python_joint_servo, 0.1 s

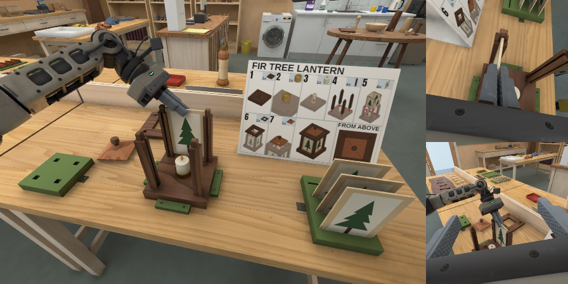R joints 70 41 -15 139 -105 76 25, 354 -80 454, 63 77 -11, 77 -60 19, 110. L joints 81 40 -68 70 -57 82 -66, 534 127 199, -7 -76 -64, -100 9 0, 3. Torso joints 405. Base. Camera 125 9 439, 77 8 -64, 10 -100 0
right.servo_j([1.230, 0.711, -0.254, 2.430, -1.834, 1.319, 0.433])
right.gripper.move(0.110)
left.servo_j([1.408, 0.692, -1.189, 1.216, -0.988, 1.424, -1.159])
left.gripper.move(0.003)
torso.move(0.405)
base.move(0.000, 0.000, 0.000)

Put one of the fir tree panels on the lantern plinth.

right.servo_j([1.226, 0.712, -0.253, 2.433, -1.835, 1.317, 0.433])
left.servo_j([1.388, 0.697, -1.209, 1.220, -0.986, 1.399, -1.182])
left.gripper.move(0.000)
